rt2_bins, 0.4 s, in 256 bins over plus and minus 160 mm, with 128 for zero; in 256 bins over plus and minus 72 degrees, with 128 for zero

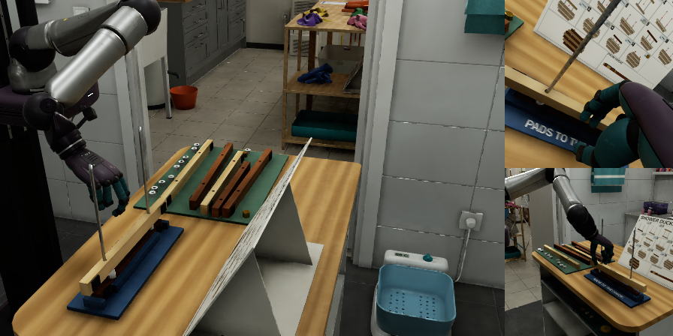R 443 -318 126, 0 3 -100, 99 -11 0, 27, tips 15 26 124, 24 68 125, 6 68 125, -10 40 66, -21 39 59. Base. Camera 1011 -1160 689, -26 86 -44, 96 28 0

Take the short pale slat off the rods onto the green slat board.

0 161 109 114 126 128 136 185 128 128 128 128 128 128 128 128 128 128 128 128 128 128 128 128 128 128
